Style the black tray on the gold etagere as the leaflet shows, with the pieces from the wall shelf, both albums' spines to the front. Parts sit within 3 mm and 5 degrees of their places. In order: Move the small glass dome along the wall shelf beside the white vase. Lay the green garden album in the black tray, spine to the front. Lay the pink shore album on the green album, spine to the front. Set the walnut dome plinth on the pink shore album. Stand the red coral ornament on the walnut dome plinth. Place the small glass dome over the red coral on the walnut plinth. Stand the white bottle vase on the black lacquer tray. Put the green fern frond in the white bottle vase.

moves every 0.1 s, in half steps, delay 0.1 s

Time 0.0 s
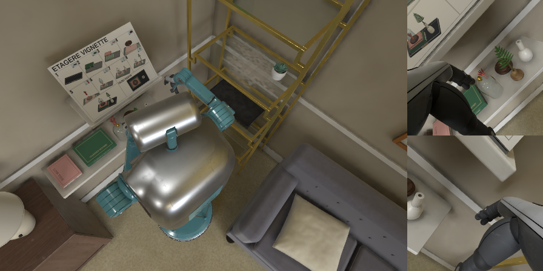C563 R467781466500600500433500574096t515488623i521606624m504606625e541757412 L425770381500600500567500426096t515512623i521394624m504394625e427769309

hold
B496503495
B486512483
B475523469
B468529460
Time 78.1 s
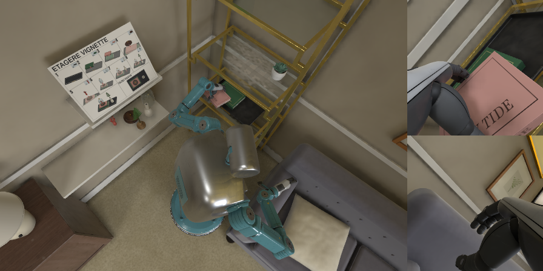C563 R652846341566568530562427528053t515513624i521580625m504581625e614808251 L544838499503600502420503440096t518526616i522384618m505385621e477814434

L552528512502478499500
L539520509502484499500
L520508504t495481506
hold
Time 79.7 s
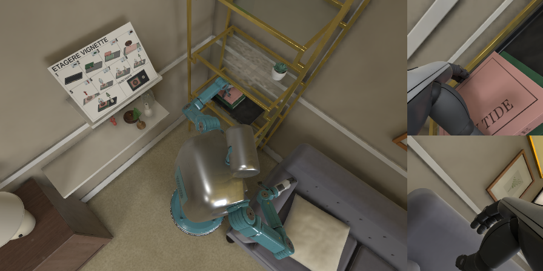C563 R652846341566568530563427528053t515513624i521580625m504581625e614808251 L568848515502600504431504428096t517525616i522384618m505385621e496815448

L507514506
L503512501
L500510500t498484507i500528508m501517503
Lt499496503i500509504m500506502
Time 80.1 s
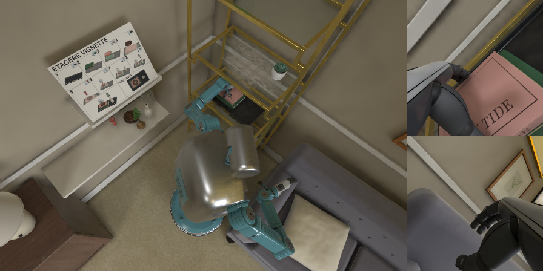C563 R652846341566568530562427528053t515513624i521580625m504581625e614808251 L569852516502600505431505428096t517525616i522383618m505385621e499815449

Lt499500500i499500500m500499500
Lt500500499i499499499m500499499
Lt501501498i500499499m500499498
Lt499502498i500500499m500499498
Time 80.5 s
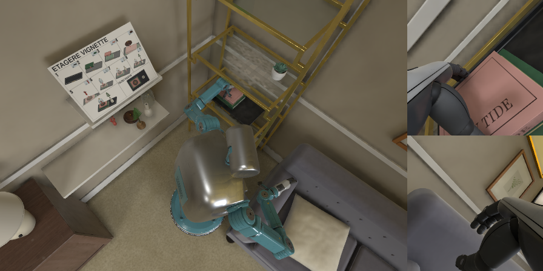C563 R652846341566568530562427528053t515513624i521580625m504581625e614808251 L569852516502600505431505428096t518527615i522380616m505381620e499815449

Lt497505496i500497497m500495495
Lt498509491i500490491m499491491
Lt498508490i499490491m499489490
Li499495495m499493494
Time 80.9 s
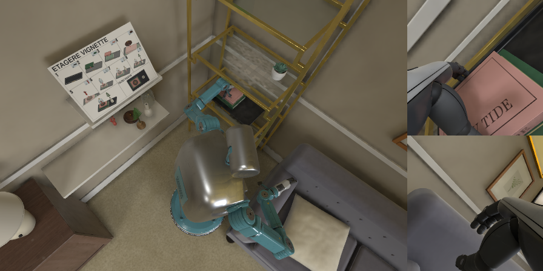C563 R652846341566568530562427528053t515513624i521580625m504581625e614808251 L569852516502600505431505428096t516535608i522373610m505375613e499815448

Lt499500500i500500499m500498498
Lt500499502i500501501
hold
L500496500
L500490500
L500482500
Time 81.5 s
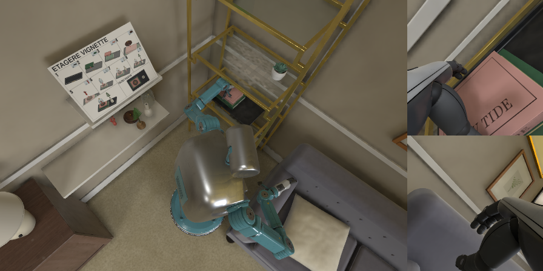C563 R652846341566568530562427528053t515513624i521580625m504581625e614808251 L569852516502600505431505428096t515536607i521371608m505371609e499815448

L499476498
L499468498
L499462498
L499466498
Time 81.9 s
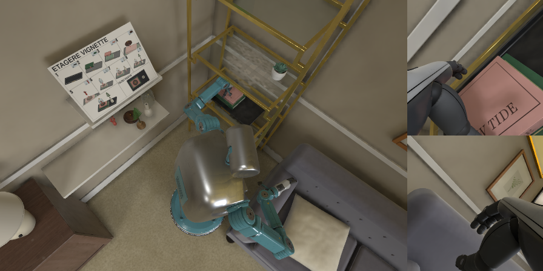C563 R652846341566568530562427528053t515513624i521580625m504581625e614808251 L569847516502600505431505428096t515536607i521371608m505371609e498814449

L499474498
hold
L500496500
hold
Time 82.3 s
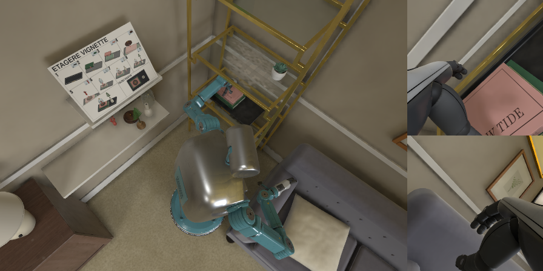C563 R652846341566568530562427528053t515513624i521580625m504581625e614808251 L569841516502600505431505428096t515536607i521371608m505371609e498812451

hold
L504496480500504500500t500495506i500505505m500505505
L509490456500510500500t500489509i500511509m500511509
L513486432499516498500t500488509i500512510m500512510
L517484417497520499500t500490506i500513509m500513509
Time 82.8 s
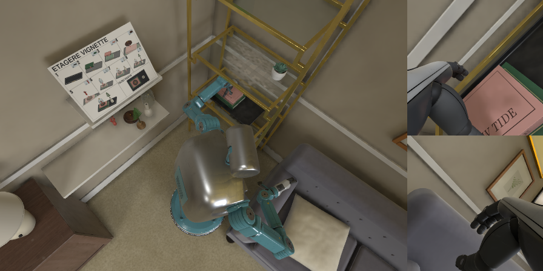C563 R652846341566568530562427528053t515513624i521580625m504581625e614808251 L570840511502600505428505430096t515531612i521376612m505375614e497813450

L519482408497522499500i500513508m500513508
L520480405497522499500t500496502i500514507m500513506
L522480404497522497500t500497502i500514505m500513503
L520480405497522497500t500495503i500513502m500512501
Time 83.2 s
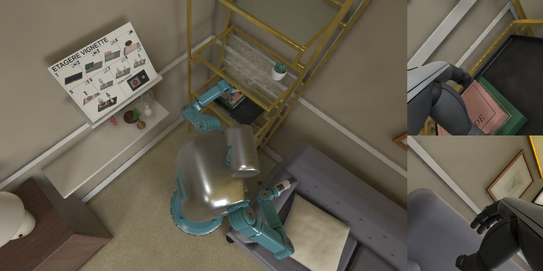C563 R652846341567568530562427528053t515513624i521580625m504581625e614808251 L574836493504600504419505442096t515521619i521392623m505392624e493815445

L520480405497522499500t500492504i500510500m500512500
L520482409497522499500t500490504i500510499m499512500
L517486426497518499500t500487503i500511500m499512500
L511490447497514499500t500489502i500513500m500512500
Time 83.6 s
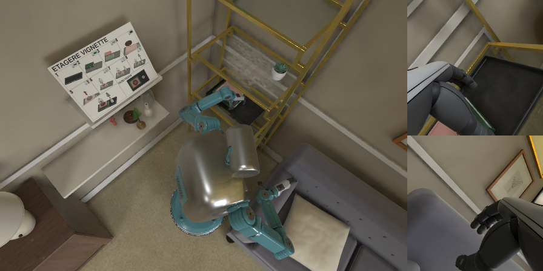C563 R652846341567568530562427528053t515513624i521580625m504581625e614808251 L578832473506600502411506456090t515513623i521408625m504408625e491816443

L506494471t500490500i500513500m500512500
L501498488t500489500i500512500m500512500
Lt500490500i500512500m500512500
Lt500489500i500511500m500511500
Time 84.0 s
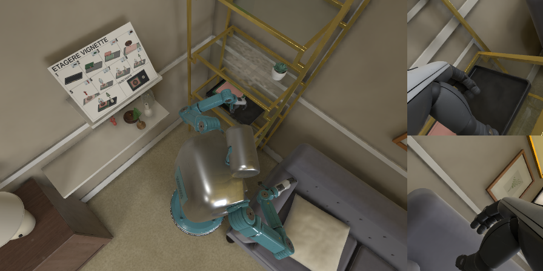C563 R652846341566568530562427528053t515513624i521580625m504581625e614808251 L579831465506600501408506461059t515498625i521424625m504423625e491817443

Lt500489500i500505500m500505500
Lt500489500i500503500m500504500 B498499502
Lt500488500 B491496510
Lt500488500 B481492521
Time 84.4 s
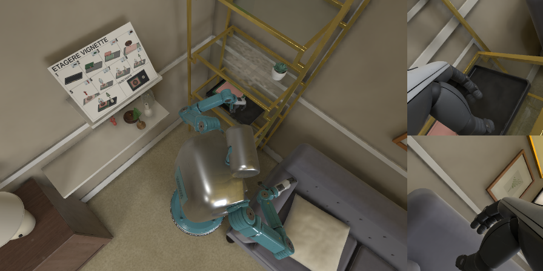C563 R652846341566568530562427528053t515513624i521580625m504581625e614808251 L579831465506600500408506461037t515485625i521434625m504433626e491817442

Lt501496499i500503499m500502499 B471487533
Lt501486496i500510497m500506498 B463482543
Lt500496500i500499500m500500499 B456478552
Lt501490498i500503499m500502499 B450475559
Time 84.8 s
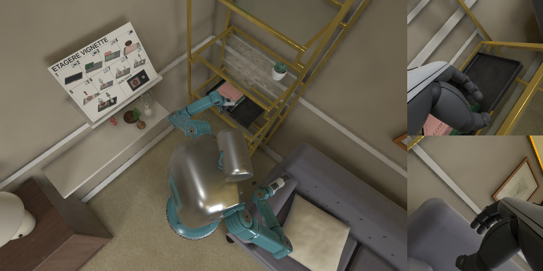C563 R641846346563569536560427534053t515513624i521580625m504581625e611808252 L556831462506600501412506452021t515473624i521438624m504436625e471817431

Lt500504501i500495501m500497501 B445473564
Lt500503501i500497501 B443471567
B442470568
B443471567
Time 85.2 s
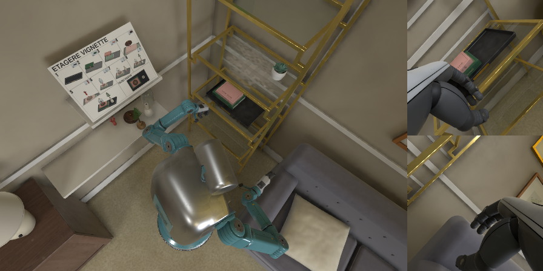C563 R617846350555568548552427545053t515513624i521580625m504581625e606808252 L512831448506600502423506436019t516470624i521436625m504436625e434817401

B446473563
B451476558
L503500501 B457479551
B464482543
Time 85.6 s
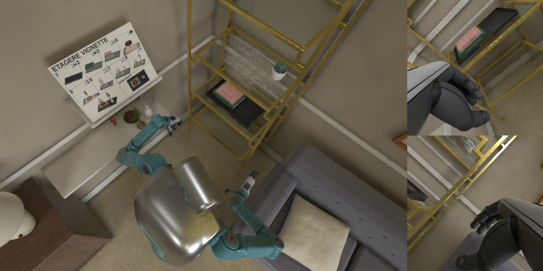C563 R593846350545568558542427554053t515513624i521580625m504581625e601808252 L470831425506600503437506423022t515472624i521435625m504435625e403817364

B473487532
B482492521
B492497510
B496502508
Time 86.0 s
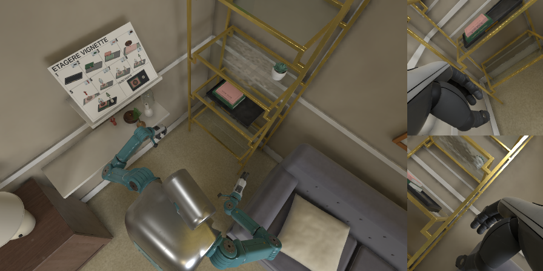C563 R580846348539568562536427558053t515513624i521580625m504581625e599808252 L450830410505600504446506416022t515472624i521435625m504435625e390817342

B494509518
B488516535
B481522550
B477526560
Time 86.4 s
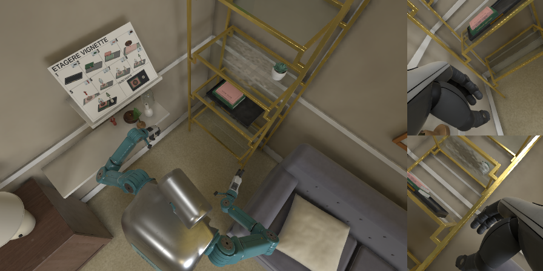C563 R571846354535568564533427560053t515513624i521580625m504581625e595808259 L437830408504600504451506413022t515472624i521435625m504435625e380816337

B474528566
B473529568
B474528567
B477526561
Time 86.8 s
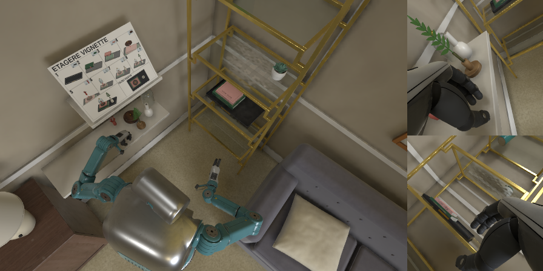C563 R534846370521568570520427565053t515513624i521580625m504581625e577808281 L393831397504600505469506405022t515472624i521435625m504435625e351817316

B481522552
B486516539
B491510524
B497504509
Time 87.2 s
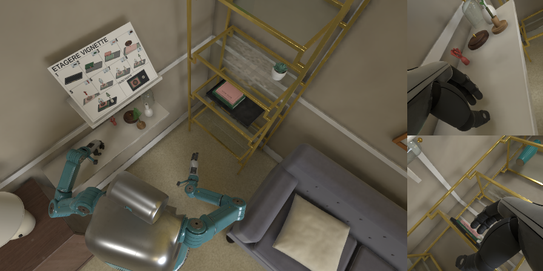C563 R502846377510568572509427568053t515513624i521580625m504581625e559808297 L359831381503600506484506401022t515472624i521435625m504435625e331817294

hold
hold
hold
hold
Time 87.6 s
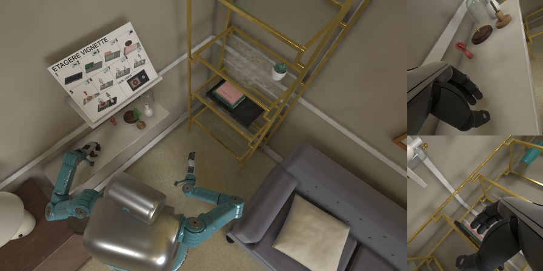C563 R500846378509569572508427568053t515513624i521580625m504581625e557808298 L356831379503600506486506401022t515472624i521435625m504435625e330817292

hold
L503500503
L516498517500506500500
L536496534499512498500
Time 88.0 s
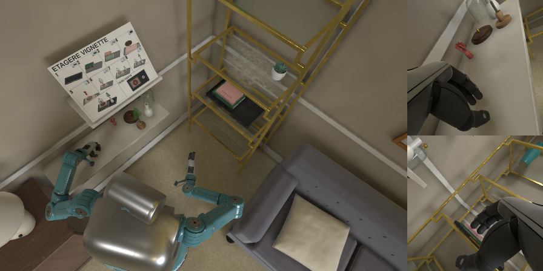C563 R500846378509568572508427568053t515513624i521580625m504581625e557808298 L356831379503600506486506401022t515472624i521435625m504435625e330816292

L556494556501518497500
L571492569501524497500
L579492576501526497500
L580492580501526497500e520484601
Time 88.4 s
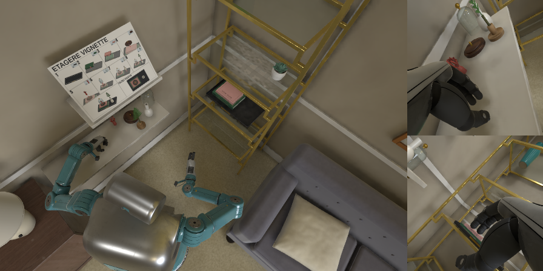C563 R500846378509568572508427568053t515513624i521580625m504581625e557808298 L367829390504600505474506404022t515472624i521435625m504435625e328813306

L579490581502526495500e539496599
L576488580502524495500e550502594
L557486582503514497500
L534482583503504497500
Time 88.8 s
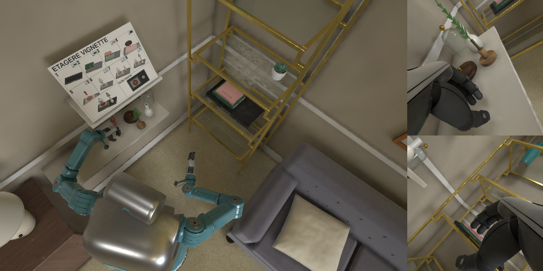C563 R500846378509568572508427568053t515513624i521580625m504581625e557808298 L384828407507600504457506410022t515472624i521435625m504435625e334810328

L510480584503492497500
L497482585501488497500
L502490587502496499500
L515496586502506499500
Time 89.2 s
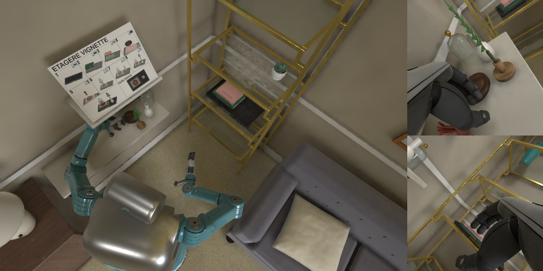C563 R500846378509568572508427568053t515513624i521580625m504581625e557808298 L387824424509600504459507409022t515472624i521435625m504435625e344808342

L526504585502516499500
L531508583502522499500
L529508568502520499500
L523504551503516501500
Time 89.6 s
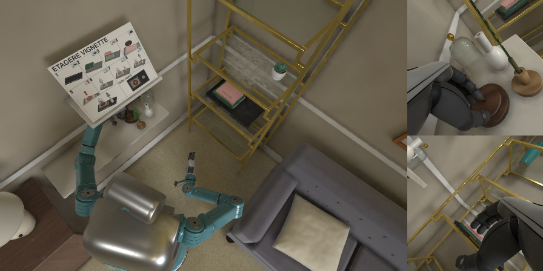C563 R500846378509568572508427568053t515513624i521580625m504581625e557808298 L391824442510599503451508413022t515472624i521435625m504435625e357801355

L512502527
hold
hold
hold
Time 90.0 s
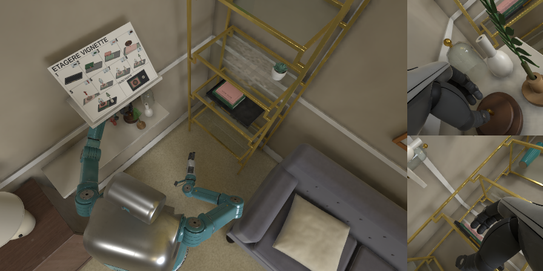C563 R500846378509568572508427568053t515513624i521580625m504581625e557808298 L394825449510599503444508417022t515472624i521435625m504435625e364796361

hold
hold
L503500501
hold
hold
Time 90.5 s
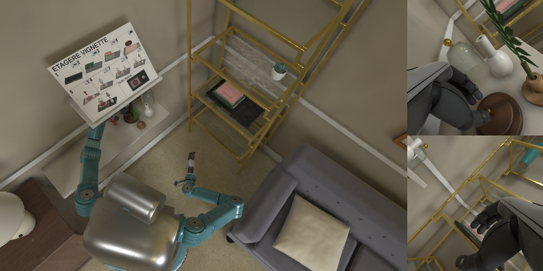C563 R500846378509568572508427568053t515513624i521580625m504581625e557808298 L394825449510599504445508417022t515472624i521435625m504435625e364796360

hold
L500508500
L500518500
L500528500
L501530502
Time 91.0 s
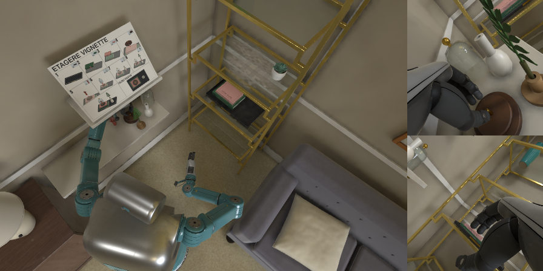C563 R500846378509568572508427568053t515513624i521580625m504581625e557808298 L395827449509599503445508417022t515472624i521435625m504435625e364796360

L501528502
L501524502
L500518500
L502512499
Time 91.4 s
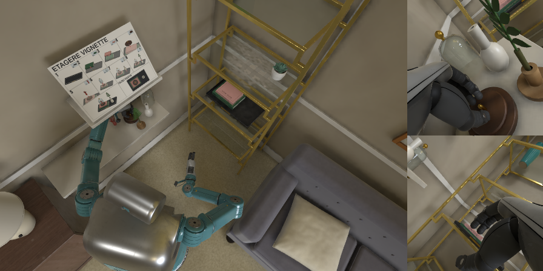C563 R500846378509568572508427568053t515513624i521580625m504581625e557808298 L395832449510599504445508417022t515472624i521435625m504435625e365798360

hold
hold
Lt500497500i500502500m500502500
Lt500495500i500504500m500504500
Lt500495500i500505500m500505500
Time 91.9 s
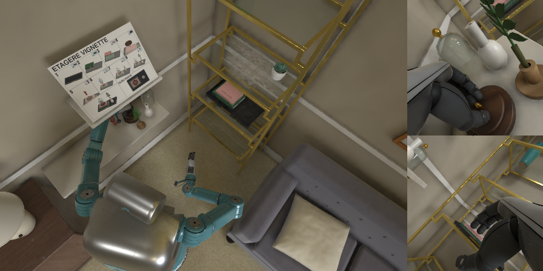C563 R500846378509568572508427568053t515513624i521580625m504581625e557808298 L395834449509599504445508417021t515471624i521435625m504435625e365799359

Lt500495500i500505500m500505500
Lt500496500i500505500m500505500
Lt500496500i500505500m500505500
Lt500496500i500505500m500505500
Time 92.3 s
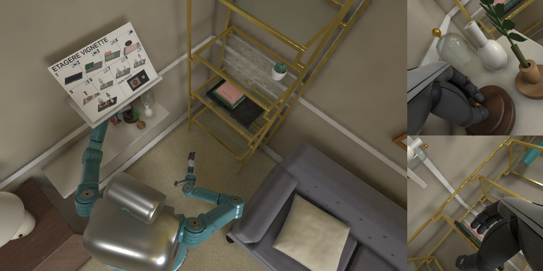C563 R500846378509568572508427568053t515513624i521580625m504581625e557808298 L395834449509599504445508417009t516466624i521441625m504441625e365799359

Lt499496500i500505500m500505500
Lt499495500i500505500m500505500
Lt500498499i500501499m500500499
Lt500495498i500503498m500500499
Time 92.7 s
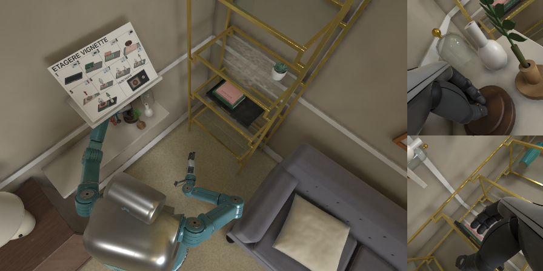C563 R500846378509568572508427568053t515513624i521580625m504581625e557808298 L395834449510599504445508417001t515462625i521447626m504447626e365799359

hold
Lt500495498i500504499m500502499
L500496500
L500490500
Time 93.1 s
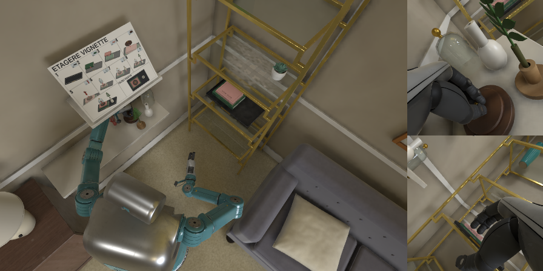C563 R500846378509568572508427568053t515513624i521580625m504581625e557808298 L395834449509599504445508417000t515461624i521448625m504446625e365799359

L498482501
L500476500
L500474500
L500476500
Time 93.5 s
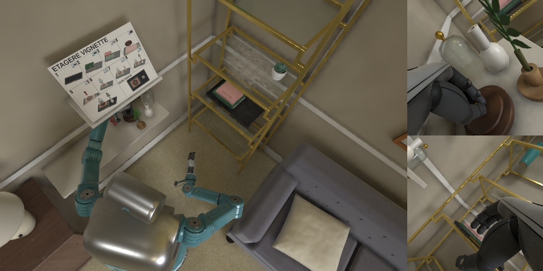C563 R500846378509568572508427568053t515513624i521580625m504581625e557808298 L395831449510599504445508417000t515460624i521449625m504446625e365798360

L500486500
hold
hold
L499498487500494500500
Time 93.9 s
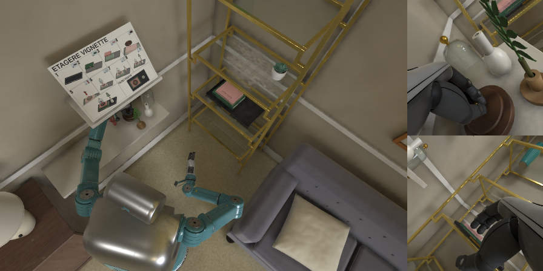C563 R500846378509568572508427568053t515513624i521580625m504581625e557808298 L395828449509599504445508417000t515460624i521449625m504446625e365797360

L496496471500488500500
L493498455500480500500
L493496446499474498500
L495496436499474498500
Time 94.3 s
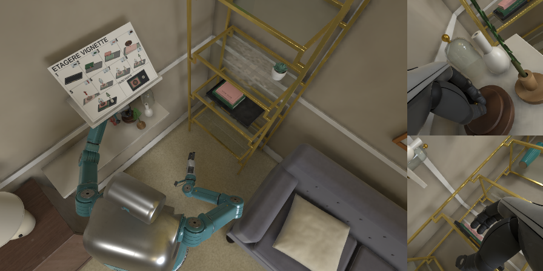C563 R500846378509568572508427568053t515513624i521580625m504581625e557808298 L394827444509599505452508413000t515460624i521449625m504446625e359802356

L494496430500476500500
L498496419500482500500
L503496411498490501500
L504496403498494501500
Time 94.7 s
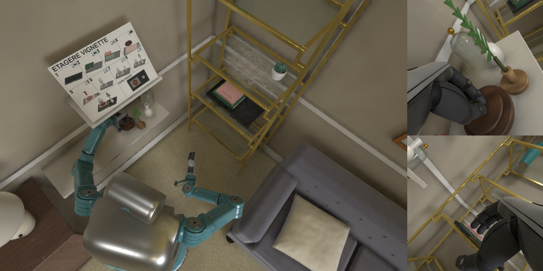C563 R500846378509568572508427568053t515513624i521580625m504581625e557808298 L393826429509599507468509406000t515460623i521449625m504446625e350809345

L507496400497496499500
L507496400
L507496404498498501500
L505496421498498501500
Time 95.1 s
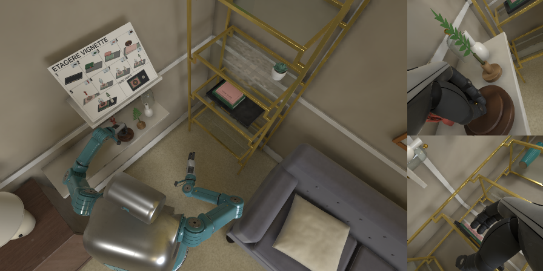C563 R500846378509568572508427568053t515513624i521580625m504581625e557808298 L394826408509599507471509405000t515460623i521449625m504446625e341813333

L504498441
L501500469
L499500489
hold
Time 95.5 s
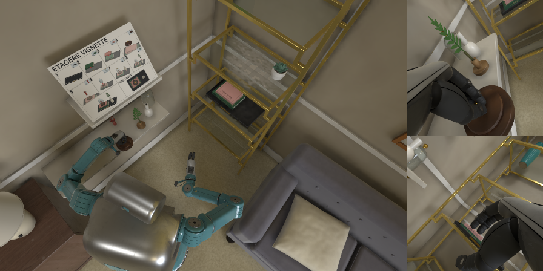C563 R500846378509568572508427568053t515513624i521580625m504581625e557808298 L395825395508599507472509404000t515460623i521449625m504446625e336814326

hold
hold
hold
B503498496
B510494485
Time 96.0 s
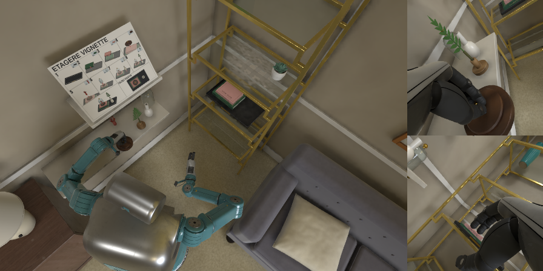C563 R500846378509568572508427568053t515513624i521580625m504581625e557808298 L395825395508599506472508404000t515460623i521449625m504446625e336813326

L503500501 B519489470
B528484456
B536479445
B541475436
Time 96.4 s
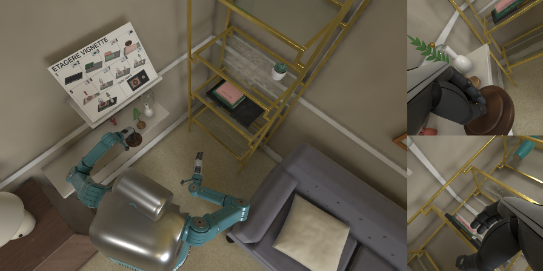C563 R516846378515568571514427567053t515513624i521580625m504581625e567808294 L413825405509599505464508407000t515460623i521449625m504446625e349813341

B543473431
B543473431
B541474435
B537477442
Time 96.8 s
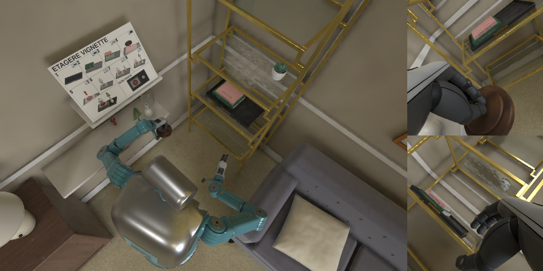C563 R556846375529569567527427563053t515513624i521580625m504581625e588808282 L460825422509600503446508416000t515460623i521449625m504446625e384813372

B531482452
B522487464
B513493479
B506498493
